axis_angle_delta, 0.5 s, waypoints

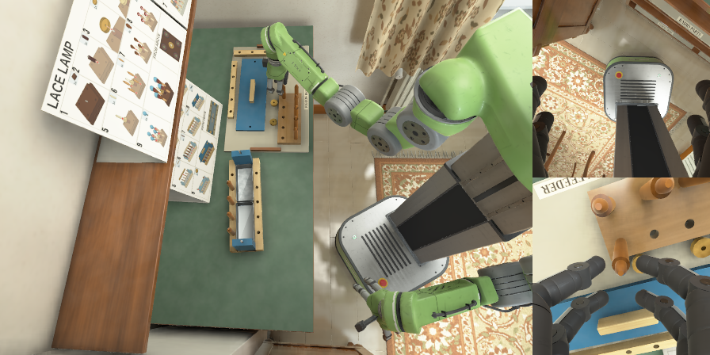R 241 -706 103, 0 0 -100, 71 70 0, 26, tips 18 -21 147, 18 21 147, -18 21 147, -18 -21 147. L 373 118 176, 0 0 -100, 0 -100 0, 126, tips 18 74 147, 18 -74 147, -18 -74 147, -18 74 147. Base. Camera 559 -8 1213, -9 -33 -94, -88 46 -8

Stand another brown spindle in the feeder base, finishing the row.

right position: 0.1 0.1 -2.3; rotation: -0.96 -0.27 0.01 0.3; gripper: 2.6; thumb: 0.0 0.0 0.0; index: 0.0 0.0 0.0; middle: 0.0 -0.1 0.0; ring: 0.0 0.1 0.0
left position: 0.0 0.0 0.0
base: 0.0 0.0 0.0
